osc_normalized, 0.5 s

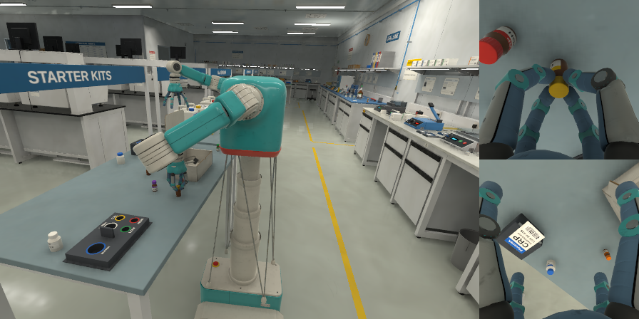R 476 -325 315, 0 0 -100, 0 100 0, 126, tips 0 -73 123, 72 0 123, 0 72 123, -72 0 123. L 302 188 45, 0 0 -100, -100 9 0, 14, tips 0 15 123, 15 0 123, 0 -13 123, -13 0 123. Base. Camera -31 1073 538, 7 -93 -36, -99 -10 4

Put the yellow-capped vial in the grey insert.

[0.000, 0.000, 0.000, 0.000, 0.000, 0.000, -1.00, 0.000, 0.000, 0.000, 0.000, 0.000, 0.000, 0.000, 0.000, 0.000, 0.000, 0.000, 0.000, 0.027, 0.029, 0.351, -0.001, 0.001, 0.027, 1.00, 0.000, 0.014, 0.004, 0.011, 0.000, 0.003, 0.000, -0.015, 0.005, -0.017, 0.000, 0.010, 0.000, 0.000, 0.000]
